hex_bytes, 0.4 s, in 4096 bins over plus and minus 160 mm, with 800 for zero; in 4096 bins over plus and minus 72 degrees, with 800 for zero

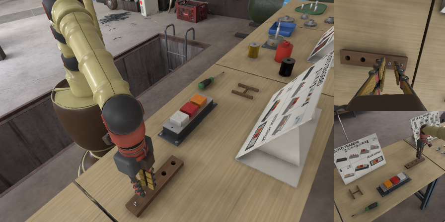R -112 561 329, 1 100 0, -50 0 -87, 22. Base. Camera 628, -5 65 76, 100 8 0

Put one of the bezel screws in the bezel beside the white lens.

7FD8008CE800800800D59800800800
